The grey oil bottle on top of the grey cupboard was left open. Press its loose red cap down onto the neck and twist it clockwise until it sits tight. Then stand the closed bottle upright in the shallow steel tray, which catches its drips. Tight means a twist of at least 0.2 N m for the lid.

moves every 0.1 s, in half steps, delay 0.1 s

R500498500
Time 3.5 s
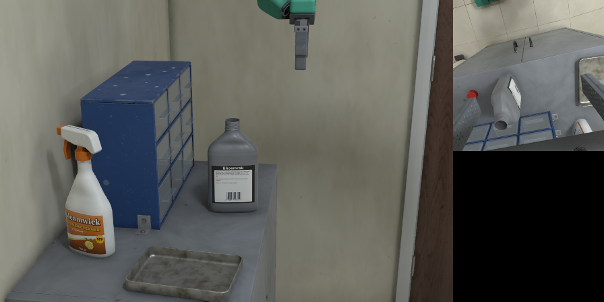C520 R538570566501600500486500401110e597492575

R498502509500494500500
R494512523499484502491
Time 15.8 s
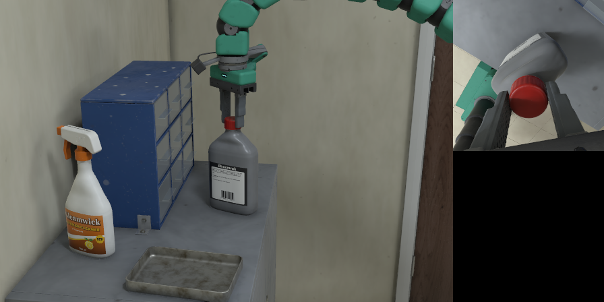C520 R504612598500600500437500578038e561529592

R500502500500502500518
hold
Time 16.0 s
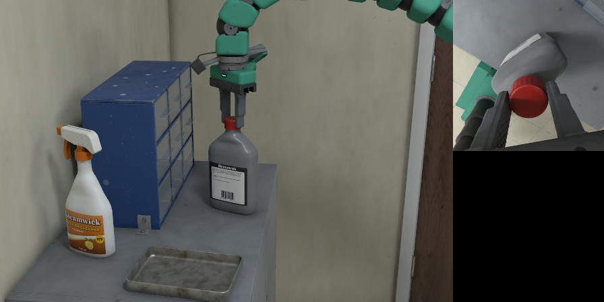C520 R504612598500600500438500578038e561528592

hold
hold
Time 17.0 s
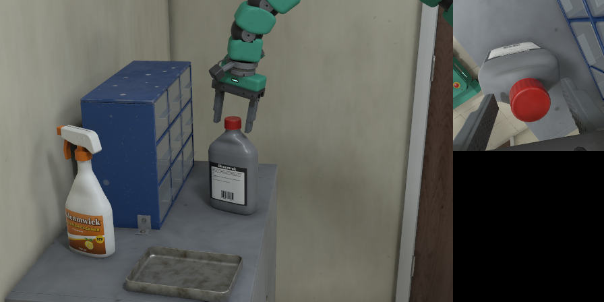C520 R504613598480597512407478529076e572520592

R503496500537422518506e542482491
R504500498542424515500
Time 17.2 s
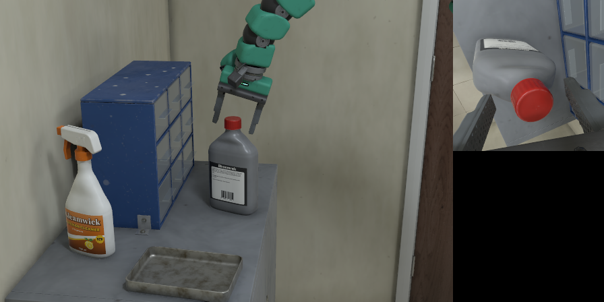C520 R504613598470594517405470497082e576518591

R503502497547428513505
R504506498551430511500e525502448
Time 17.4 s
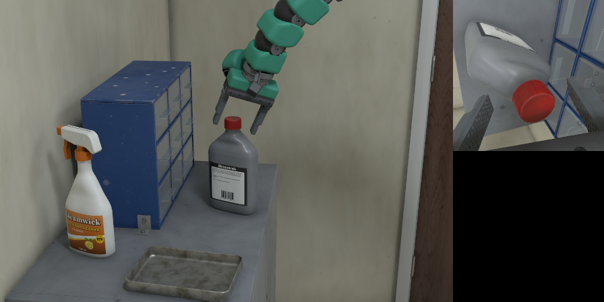C520 R504613597460589523411468466087e579517586

R506510499550436508500e521510444
R504514498537454505500e511518449
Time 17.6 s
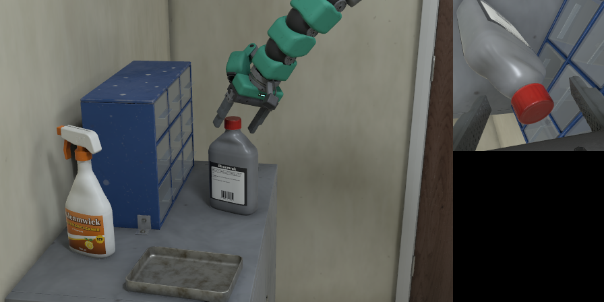C520 R504614597450582528425474440086e582518579

R501518498524472502500e503522450
R500516500519482503500e501526446
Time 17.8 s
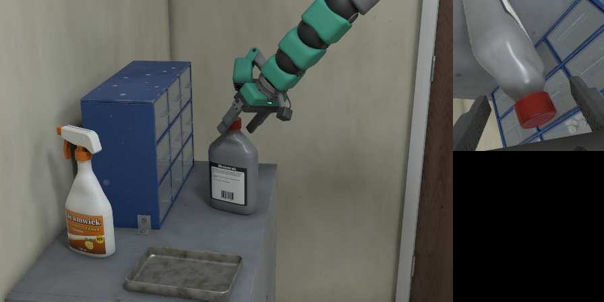C520 R505616597444578530435482426086e582520574

R501516498516484503500e504532439
R503518500516486503500e507542433
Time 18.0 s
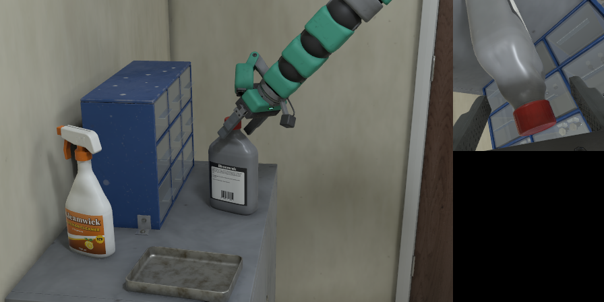C520 R505618597442575532440486421086e582524567

R501518498516484503497e511552431
R500524500516486503500
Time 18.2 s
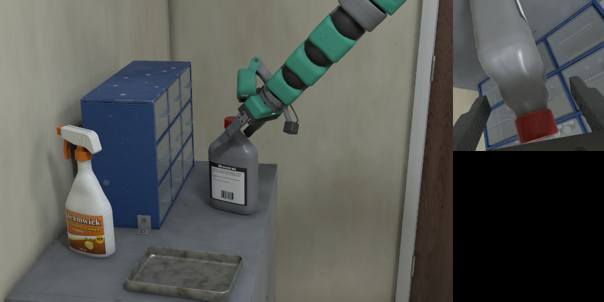C520 R505620597439572533444491418086e584529560

R496532502515488504500
R493540502513490503500
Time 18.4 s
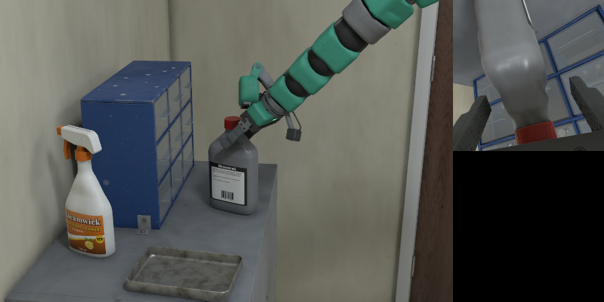C520 R505623597437570534448495414083e584537553

R495540503510490503497
R492536504506494502500
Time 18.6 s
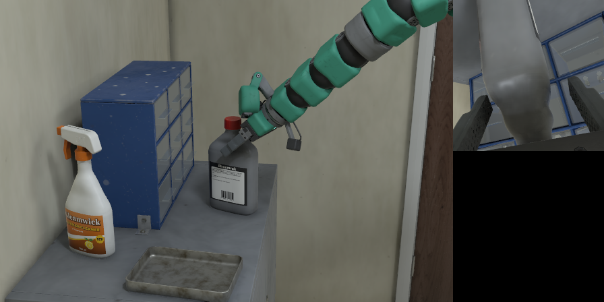C520 R504628598435568535451499413080e585545549

R492530504
R495516503
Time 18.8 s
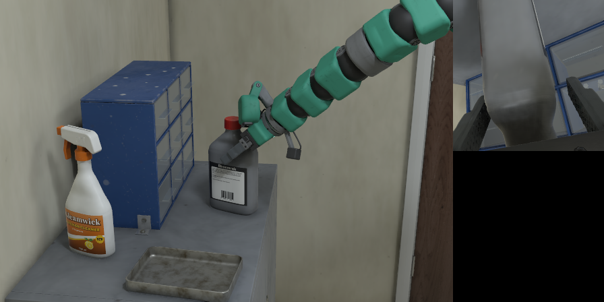C520 R503632598434567535453500412080e584550548

hold
hold
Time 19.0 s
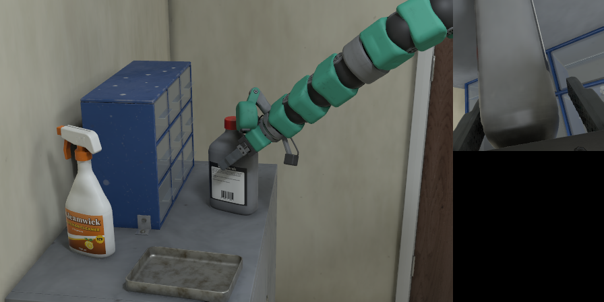C520 R502633598434567535453500412080e584551548

hold
R500496500500500500460
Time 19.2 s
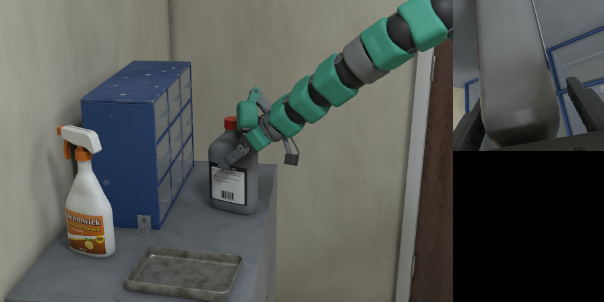C520 R502633599434567535453500412080e584551548

R500496500500500500460
R502498501500500500460
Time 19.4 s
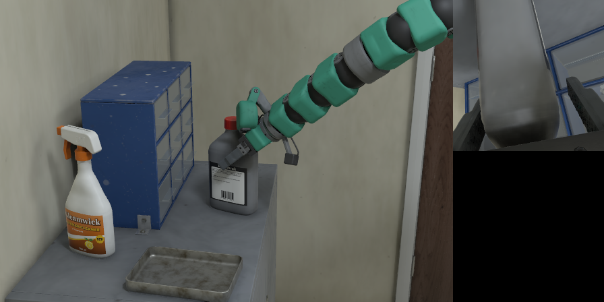C520 R502633598434567535453500412080e584551549

R503498500
R503498500500500500490
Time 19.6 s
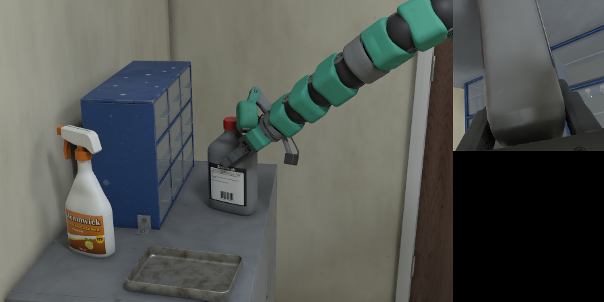C520 R502633599434567535453500412057e584551549

R500498500501500498490
R500494500500500500490
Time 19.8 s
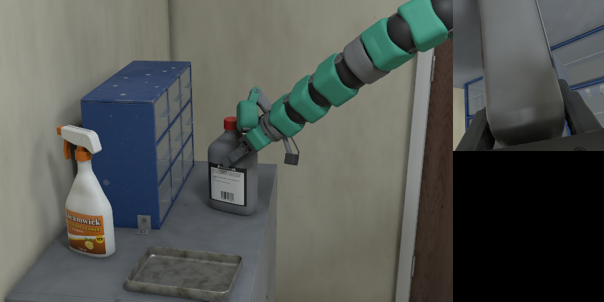C520 R502633598434567535453500412058e584551549

R502484501500500500500
R502470501
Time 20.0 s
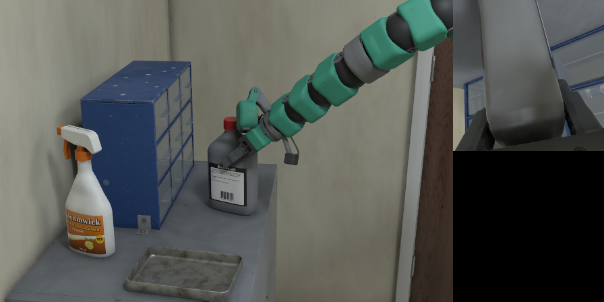C520 R502633599434567535453500412058e584550549

R501452498
R501440498
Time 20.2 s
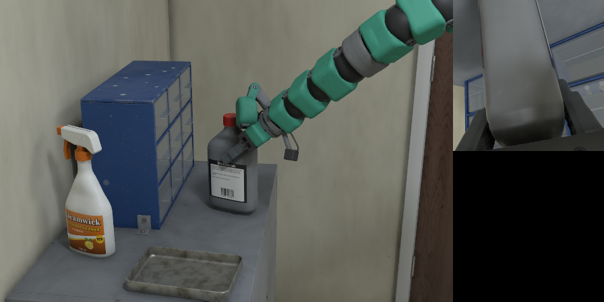C520 R502629599435567535453500412058e584545551

R503450500
R503466497
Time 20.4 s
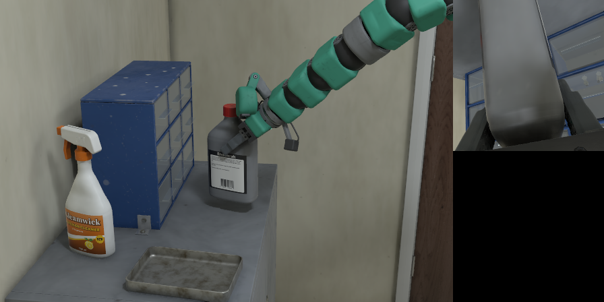C520 R502623599435567535453500412058e584539553

hold
R501490498
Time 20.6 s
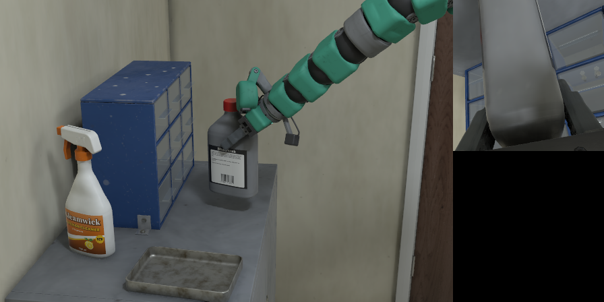C520 R502622599434567535453500412058e585537553

hold
hold
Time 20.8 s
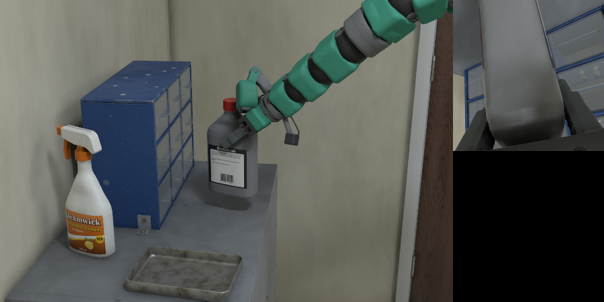C520 R502622599434567535453500412058e585537553

R499492486
R495492472
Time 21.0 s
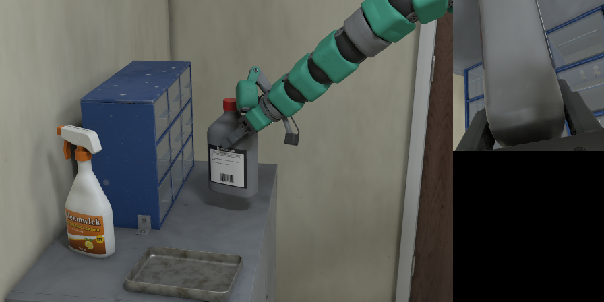C520 R502622598434567535453500412058e584537553

R488492449500498503500
R483492426
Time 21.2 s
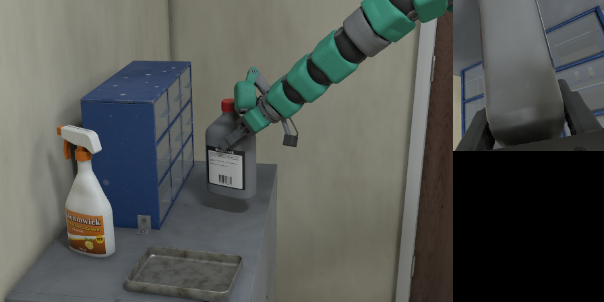C520 R500622593434567535454500411058e584537551

R477492403500496500500e487486471
R473490392499496502500e482484472
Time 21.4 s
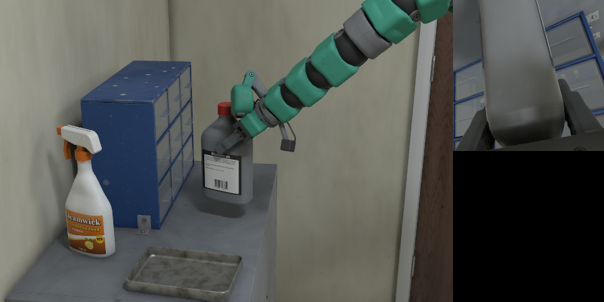C520 R498622583434567535454501411058e583536547

R470488383497494503500e483490467
R471490382e481498461
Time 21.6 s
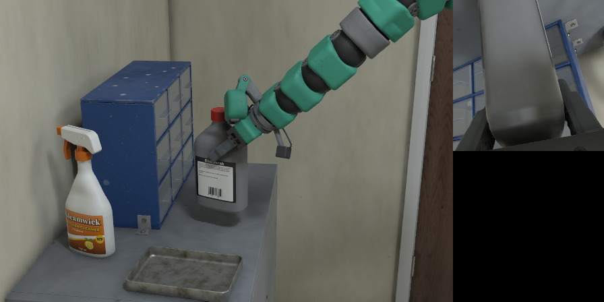C520 R494621571433566534455501410058e581534544

R471492385497494500500e482504459
R471488382499494502500
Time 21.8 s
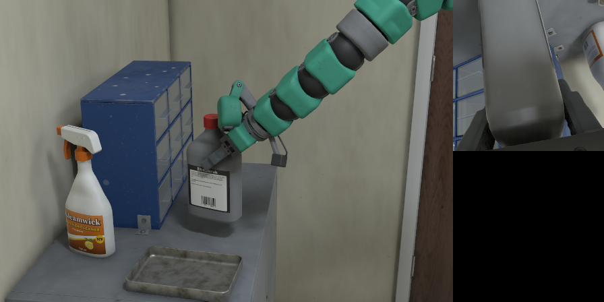C520 R490621559433567533457501410058e578535540

R475488383499494502500
R471488379
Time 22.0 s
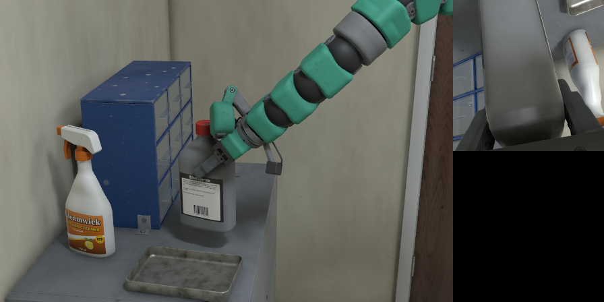C520 R487621547433567532458501409057e576537535

R471488385499494502500
R471494385
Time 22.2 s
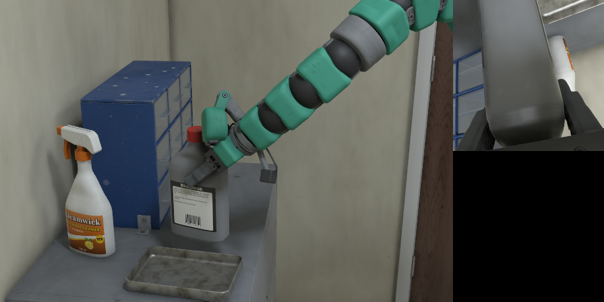C520 R483621535433567531459501409057e573540530

R477504403497494503500
R485526428
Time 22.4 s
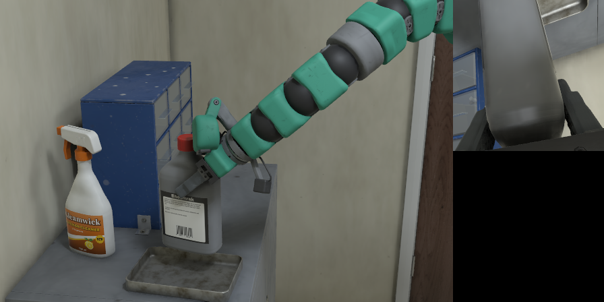C520 R480622524432567530460501408057e571544524

R494538461
R500540484
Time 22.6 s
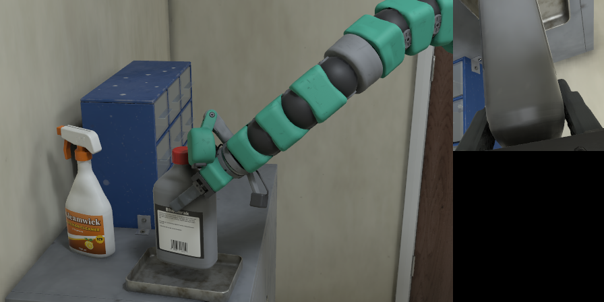C520 R479627520432567530460500408057e570549521

R503530497
R501516498
